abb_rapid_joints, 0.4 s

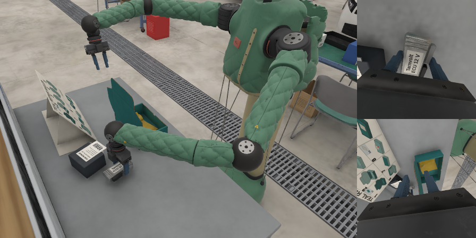R joints 87 55 -85 96 106 -82 -62, 813 -298 303, -7 34 -94, -98 -20 0, 39. L joints 65 35 -77 84 70 -86 69, 873 186 53, 1 0 -100, -38 93 0, 68. Torso joints 772. Base. Camera 989 958 939, -35 -69 -63, -90 43 4
T_ROB_R: MoveAbsJ [87.1,55.1,-85.2,96.0,105.7,-82.1,-61.6], vmax, fine, tool0;
T_ROB_R: g_MoveTo 39.4;
T_ROB_L: MoveAbsJ [65.5,35.3,-77.1,83.9,69.6,-85.6,69.3], vmax, fine, tool0;
T_ROB_L: g_MoveTo 68.5;
Set_torso [771.9];
Set_base [0.0,0.0,0.0];

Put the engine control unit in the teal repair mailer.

T_ROB_R: MoveAbsJ [87.1,55.2,-85.2,96.1,105.7,-82.1,-61.6], vmax, fine, tool0;
T_ROB_L: MoveAbsJ [66.3,44.9,-76.0,100.3,72.7,-89.3,74.1], vmax, fine, tool0;
T_ROB_L: g_MoveTo 58.8;
